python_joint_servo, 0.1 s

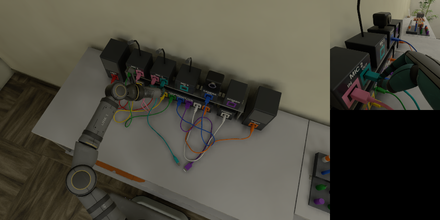R joints 109 -72 94 71 26 58 119, 617 152 143, 70 -1 -71, -1 -100 0, 0, tips 11 35 104, 13 48 105, 6 38 55. Torso joints 494. Base. Camera 163 -66 1000, 39 17 -91, 38 -93 -1
arm.servo_j([1.896, -1.258, 1.634, 1.247, 0.458, 1.018, 2.082])
arm.gripper.move(0.000)
arm.move_thumb(0.011, 0.035, 0.104)
arm.move_index(0.013, 0.048, 0.105)
arm.move_middle(0.006, 0.038, 0.055)
torso.move(0.494)
base.move(0.000, 0.000, 0.000)

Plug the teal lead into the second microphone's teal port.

arm.servo_j([1.864, -1.249, 1.626, 1.290, 0.456, 0.993, 2.071])
arm.gripper.move(0.008)
arm.move_thumb(0.013, 0.024, 0.105)
arm.move_index(0.013, 0.054, 0.105)
arm.move_middle(0.006, 0.037, 0.059)
